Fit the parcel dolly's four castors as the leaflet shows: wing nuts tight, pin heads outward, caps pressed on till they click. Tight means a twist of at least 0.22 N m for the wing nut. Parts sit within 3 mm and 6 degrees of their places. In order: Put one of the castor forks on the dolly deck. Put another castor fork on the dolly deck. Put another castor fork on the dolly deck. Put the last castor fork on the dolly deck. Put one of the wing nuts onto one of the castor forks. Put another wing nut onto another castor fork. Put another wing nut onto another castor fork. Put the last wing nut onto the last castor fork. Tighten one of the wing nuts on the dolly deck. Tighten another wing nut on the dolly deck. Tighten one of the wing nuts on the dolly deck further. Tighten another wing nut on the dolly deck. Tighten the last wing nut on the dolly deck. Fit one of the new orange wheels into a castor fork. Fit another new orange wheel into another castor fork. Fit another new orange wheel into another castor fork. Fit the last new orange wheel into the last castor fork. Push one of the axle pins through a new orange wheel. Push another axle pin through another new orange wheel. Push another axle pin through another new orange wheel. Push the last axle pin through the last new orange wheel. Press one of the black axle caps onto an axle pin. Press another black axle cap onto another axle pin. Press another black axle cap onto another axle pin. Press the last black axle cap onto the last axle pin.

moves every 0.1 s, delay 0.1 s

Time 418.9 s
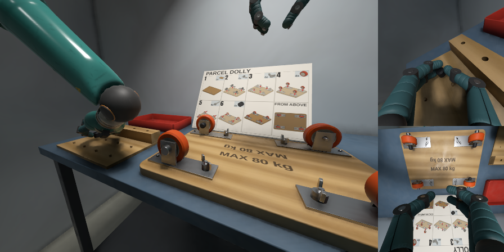C515 R545465326499600497409500541022t500480646i512518647m488519647e594433279 L424526346430544557571534561006t500514645i512496645m488485647e415449304

R530539511494501503500e516516497 L530462492508496483500
R529542512494501503500e514522500 L540471490508495481500
R529543512494501503500e511523501 L546478489507494480500t500496499i500501500e514488501
R529542512494502503500e509522502 L549484488507493480500e521491504
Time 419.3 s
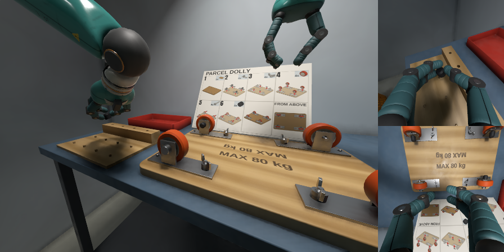C515 R558482331494599488409500542022t500480646i512518647m488519647e601439278 L438512343439554558572508568006t500514645i512496645m488485647e412439301

R528543511494502502500e505522504 L551489487507493480500
R527544510494501502500e503523505 L551494487506492480500
R526544511494501503500e500522506 L552496487505492480500m500507498
R526542511494501503500e496524509 L551497487504492481500
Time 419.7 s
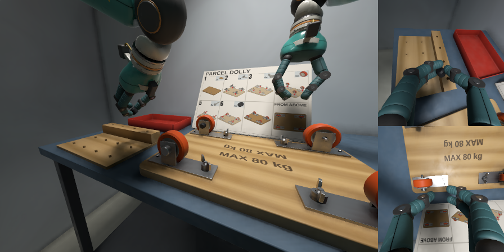C515 R570501336490597478410501544022t500480646i512518647m488519647e604449279 L461508337450565558562480576006t500514645i512496645m488485647e422437303

R526540510494501502500e493524509 L551498487504491480500
R522535508495501502500e491521509 L551500488504490480500
R517528507496501501500 L551501488503490480500
R509515504 L551502487502490481500
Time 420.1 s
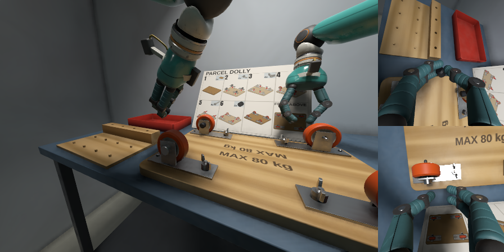C515 R580518339485594470411501546022t500480646i512518647m488519647e601459283 L484507332463574556541459581006t500514645i512496645m488485647e435439306

L551504487502490481500t500495498i500501499m500508497
L551504487501489480500t500496499e532508500
L551505487500489481500t500495498
L551505487500489481500t500496499m500507498
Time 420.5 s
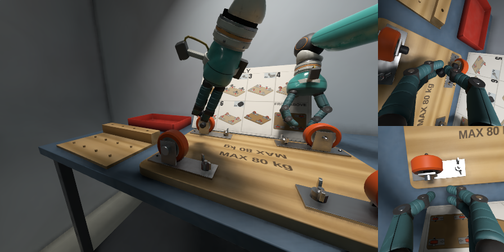C515 R582520340486594469411502546022t500480646i512518647m488519647e599462284 L507508327476581553513449585005t500514645i512497644m488485647e449443307

L551505487500488481500t500495498m500507497
R500500500 L550507488499488481500
L550508488498488482500
L550508487497488482500t500494498i500501500m500509497
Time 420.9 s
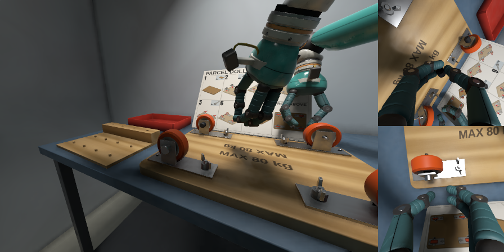C515 R582520340486594469411502546022t500480646i512518647m488519647e599461284 L530511321490586549483450585005t500514645i512498644m488485647e463448306

L551509487496488482500t500493498i500502500m500510497
L550510488496487482500t500491497i500503499m500511496
L549511488496487483500t500491496m500512495
L549513487495487483500t500490496i500503499m500513495
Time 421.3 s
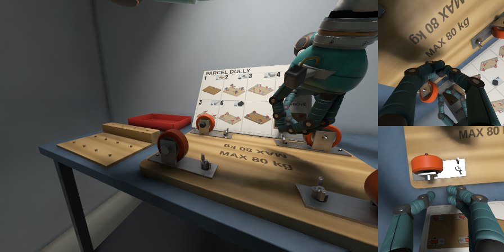C515 R582520340486594469411502546022t500480646i512518647m488519647e599461284 L553515316504590544454463581003t500512645i512499644m488485647e476456302

L546513488494488484500i500502499e526515485
L536514491495490487500t500490496i500502499m500514495e519513487
L524512494497493491500
L511508497498497495500
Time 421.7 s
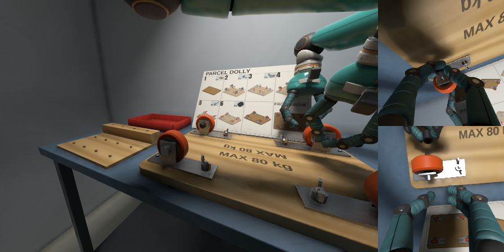C515 R582520340486594469411502546022t500480646i512518647m488519647e599462284 L571522312516591539435480573002t500512645i512501643m488485647e488463295

L503503500t500494498i500499501m500512496
Lt500498500i500496502m500509497
hold
Lt500496499
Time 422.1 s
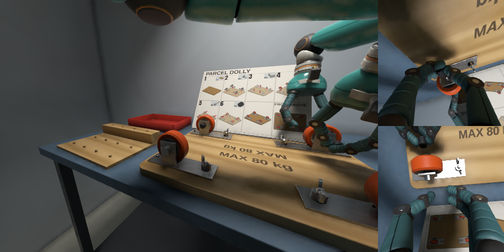C515 R582520340486594469411502546022t500480646i512518647m488519647e599462284 L573523311518591538433483573004t500513646i512499644m488485647e489465294

Lt500495498
hold
hold
R498505494 L500499506499501500500
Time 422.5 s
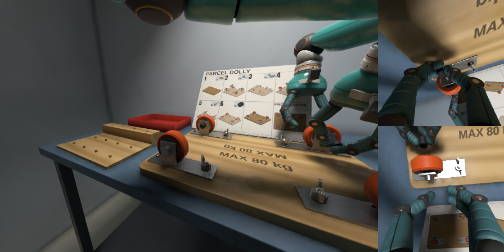C515 R582520340486594469411502546022t500480646i512518647m488519647e599462284 L573523311518591538434483573005t500514646i512497645m488485647e489465294

R497509488 L501499512498501501500
R497508487 L501499509
R497505490
R497502494
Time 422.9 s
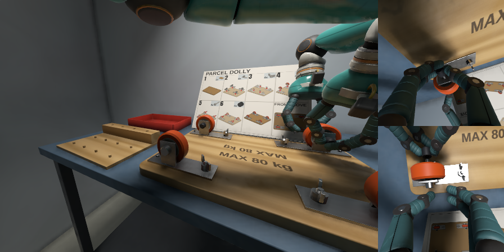C515 R581523336486594469411502546022t500480646i512518647m488519647e604462281 L573522315517592536434483574005t500514646i512497645m488485647e489465294

hold
R500500500
hold
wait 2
L501500503500502500500
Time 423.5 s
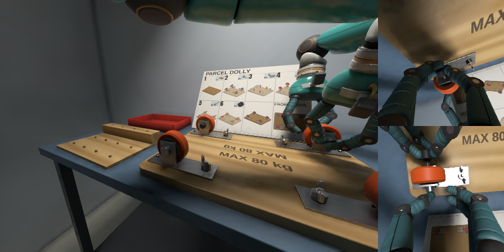C515 R580524335486594469411502546022t500480646i512518647m488519647e605463280 L573522315517592536434483574005t500514646i512497645m488485647e489465294

L502501506
L503501508500501500500
L504500508
L503500505
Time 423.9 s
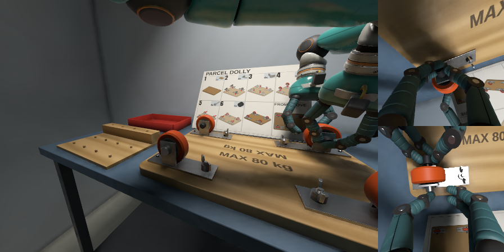C515 R580524335486594469411502546022t500480646i512518647m488519647e605463280 L574523317518592536436483575005t500513646i512497645m488485647e490466294

L501500502
hold
hold
Lt500494498i500501500m500509497
Lt500493497i500502499m500510496
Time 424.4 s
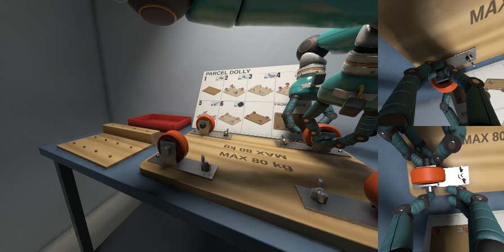C515 R580524335486594469411502546022t500480646i512518647m488519647e605463280 L575523318518592536436483575005t500513646i512497645m488485647e490466293

Lt500491497i500503499m500511496
Lt500490496i500503498m500512495
Lt500490495i500503498m500513495
Lt500494497i500499500m500511496
Lt500498499i500498501m500507498
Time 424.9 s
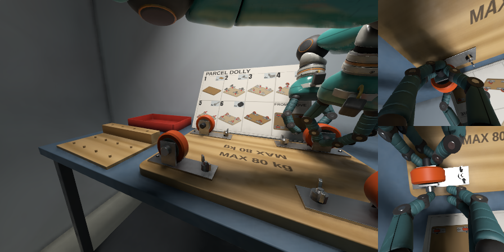C515 R580524335486594469411502546022t500480646i512518647m488519647e605463280 L575523318518592536436483575002t500512645i512500643m488485647e490466293

Lt500499500i500499501m500503499
Rt500500499 Lt500501500m500499500
Lt500502500i500499500m500498500
Lt500503500i500497500m500497500
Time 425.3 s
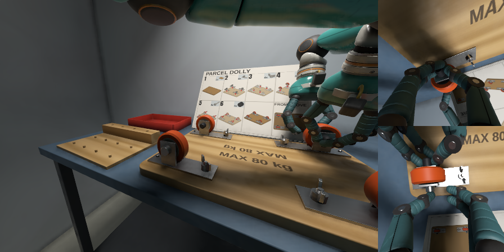C515 R580524335486594469411502546021t500480645i512518647m488519647e605463280 L575523318518592536436483575005t500513645i512499644m488484647e490466293

Lt500504500i500495500m500496500
Lt500508500i500486501m500494499
Rt500500501 Lt500509500i500486502m500497499
Lt500509501i500488502m500501500
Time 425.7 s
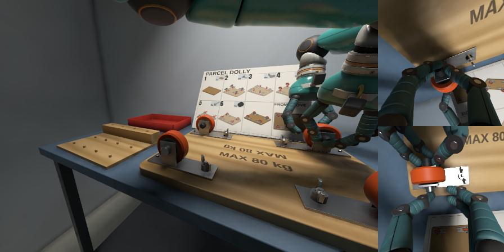C515 R580524335486594469411502546022t500480645i512518647m488519647e605463280 L575523318518592536436483575012t500516645i512494644m488480647e490466293

Lm500503500
Lt500499500i500496501
Lt500497500
hold
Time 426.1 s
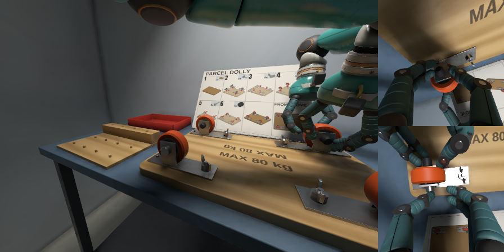C515 R580524335486594469411502546022t500480646i512518647m488519647e605463280 L575523318518591536436483575025t500524645i512482646m488480647e490466293

hold
hold
hold
L500500498
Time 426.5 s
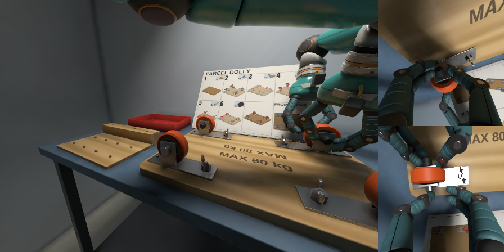C515 R580524335486594469411502546022t500480646i512518647m488519647e605463280 L575523318518591536436483575023t500521645i512481646m488481647e490466293

L498500491499495498500
L498499485497489495500
L503499486496482493500
L509500491495478492500
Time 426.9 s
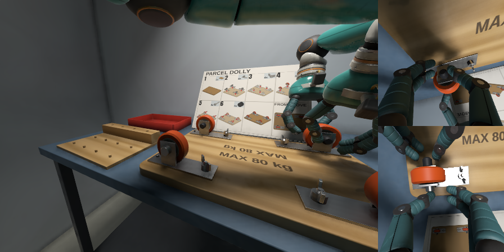C515 R580524335486594469411502546022t500480646i512518647m488519647e605463280 L574522314519592536427489567022t500521645i512481646m488481647e490466294

L511500496496480492500
L510500501497484494500
R499500498 L507500504498492497500
R498500496 L504500505500498499500
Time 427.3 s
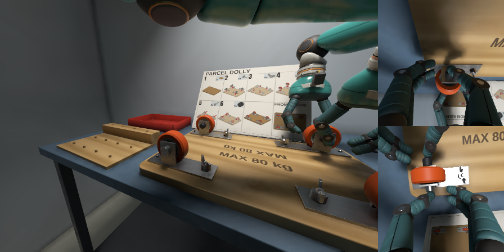C515 R580524335486594469411502546022t500480646i512518647m488519647e605463280 L579522313518592535411500545022t500521645i512481646m488481647e494467290

R497500494 L503500507
R495500491 L504500509
R494501489 L504499512t500499501
R492501487 L505499515
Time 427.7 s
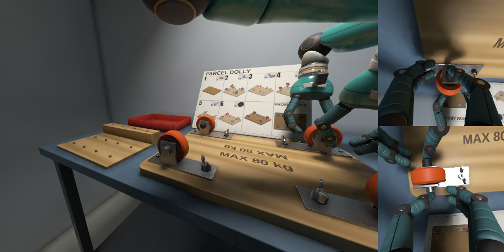C515 R580523334487595471411501546021t500481645i512518647m488519647e607462279 L580523313517592535410500544023t500521645i512481646m488481647e496468289

R492501488 L505499516
R491501487 L504499517
L504499518
R490501488496501502500t500499501 Lt500497501
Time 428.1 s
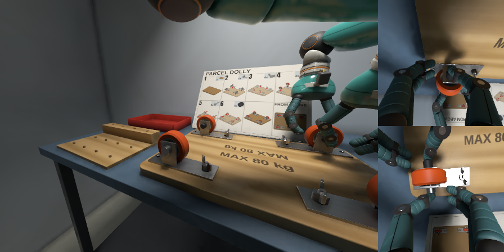C515 R580523333487595472411501545021t500481645i512518647m488519647e608462278 L580523313516593534410500543023t500521645i512481646m488481647e497467287

Rt500498501
hold
hold
R492501492 L501499513
R494501496 L499499508
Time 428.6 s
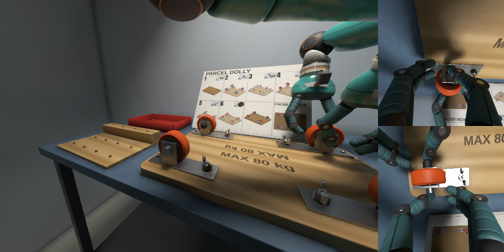C515 R580523333487595472410501544022t500479645i512518647m488519647e608462278 L580523313516593534410500543022t500520645i512481646m488481647e497467287

R497501500 L497499504t500498500
R499501504t500501500 L496499499
R501501506 L497500496
R502500506t500502500 L497501495t500501500
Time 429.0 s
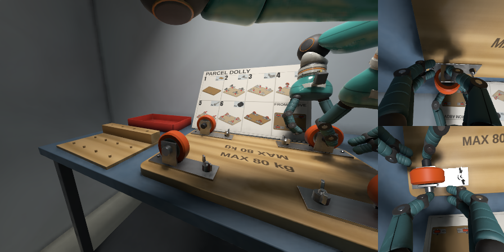C515 R580524334486594469411501545023t500478646i512518647m488519647e605463280 L579522313518592536410500544020t500518646i512481646m488481647e495467290

L498500497t500502500
R500500501t500501500
L500500499
hold
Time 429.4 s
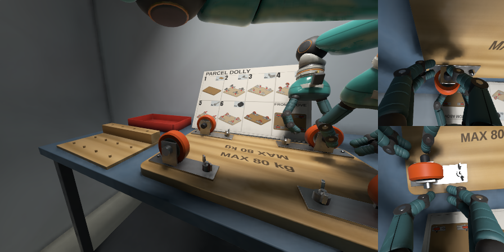C515 R581524336485594469411501546021t500480646i512518647m488519647e604463281 L578522311518591536411500545022t500520646i512481646m488481647e494467290

hold
hold
hold
L500500499
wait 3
R501485501t500492500i500508500m500508500 L491490501499504502500t500508500i500492500m500492500
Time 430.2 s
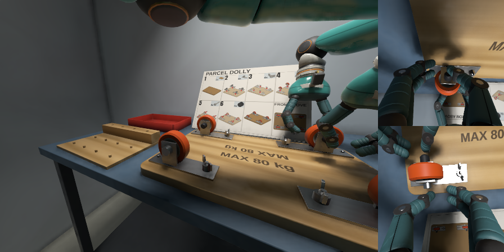C515 R581524336485594469411501546021t500480646i512518647m488519647e604463281 L578522311518592536411500545022t500520646i512481646m488481647e494467290

R501470502t500484500i500517500m500516500e498483499 L481481503499508504500t500517500i500483500m500484500
R500460501t500482500i500518500m500518500e497478500 L468479508499514506500t500518500i500482500m500482500
R500456500t500488499e496479499 L458483511499519509500
R500457500e495480500 L454484512499521510500
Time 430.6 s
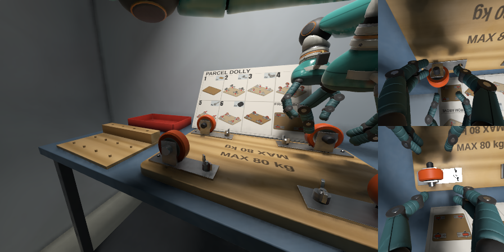C515 R581510336485594469411501546052t500465646i512534647m488534647e603457281 L568515313517593532419495559053t500536646i512466647m488466647e486464296

R500464500 L453485512498522510500
R500478500t500499500 L452484512498522510500m500499500
L453484512498522509500
L453484512497522509500
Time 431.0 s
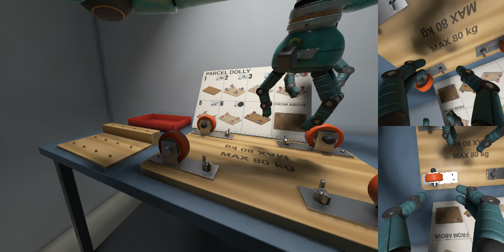C515 R581497337485594469411501546059t500461645i512537647m488538647e601451281 L547508317513596525445486582060t500539646i512462646m488462647e468459305

L453484512497522509500
L453484512497522508500
L454485512496522507500
L454485512496523507500
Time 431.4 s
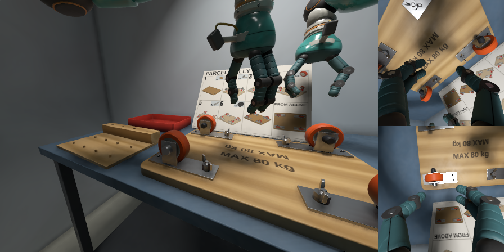C515 R581497337485594469411501546059t500461645i512537647m488538647e601451281 L526501322509598517477486596060t500539646i512462646m488462647e450455309

L453484512497523507500
L453484512496523506500
L454484512495523505500
L453485512496523505500
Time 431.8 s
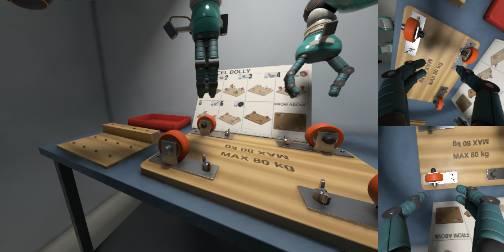C515 R581498337485594469411501546059t500461645i512537647m488538647e601451281 L505494327505600508513491599060t500539646i512462646m488462647e433453309

L454485511496523505500e469488492
L458486510496521504500e472483490
L464487509496518503500e477484490
L479492506497511502500e489489494
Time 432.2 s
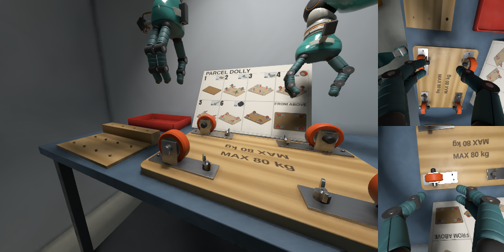C515 R581497337485594469411501546059t500461645i512537647m488538647e601451281 L485488331501600501544498590060t500539646i512462646m488462647e419448305

L494498502e499497499
hold
hold
hold
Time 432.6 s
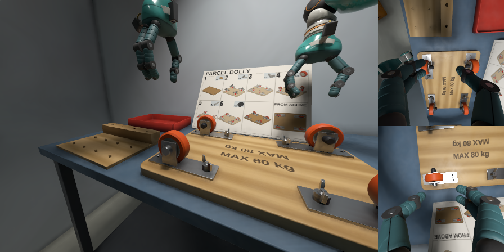C515 R581498337485594469411501546059t500461645i512537647m488538647e601451281 L482487332500600499550500587060t500539646i512462646m488462647e416446304

hold
hold
L500500500
hold
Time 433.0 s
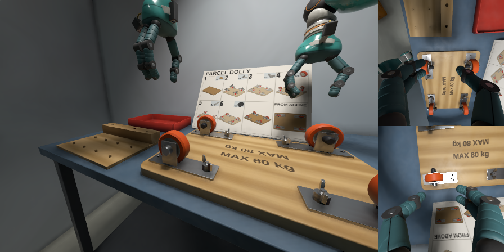C515 R581498337485594469411501546059t500461645i512537647m488538647e601451281 L482487332500600499550500587060t500539646i512462646m488462647e416446304

hold
hold
hold
hold
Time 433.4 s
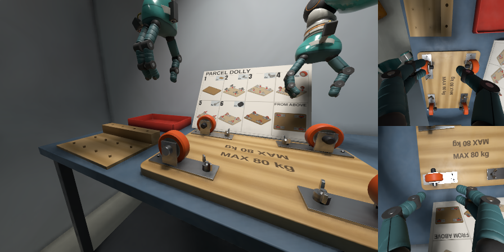C515 R581498337485594469411501546059t500461645i512537647m488538647e601451281 L482487332500600500550500587060t500539646i512462646m488462647e416446304

done
